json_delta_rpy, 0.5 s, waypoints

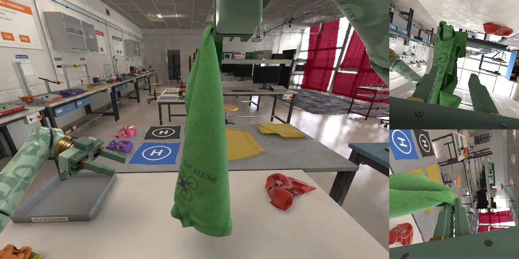R 517 -67 618, 95 0 -30, 30 0 95, 4. L 585 192 297, -19 -94 -29, 98 -19 0, 48. Base. Head -3 22. Camera 178 -5 563, 93 -5 -38, -5 -100 0

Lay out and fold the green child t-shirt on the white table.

{"right": {"position": {"x": -0.3, "y": 0.0, "z": 0.3}, "rotation": {"roll": 0.0, "pitch": -0.1, "yaw": 0.0}, "grip": 0.05}, "left": {"position": {"x": 4.1, "y": -47.2, "z": -23.4}, "rotation": {"roll": -2.6, "pitch": 0.7, "yaw": -3.8}, "grip": 0.41}, "base": {"forward": 0.0, "left": 0.1, "turn_left": 0.0}, "head": {"pan": 0.0, "tilt": 0.1}}
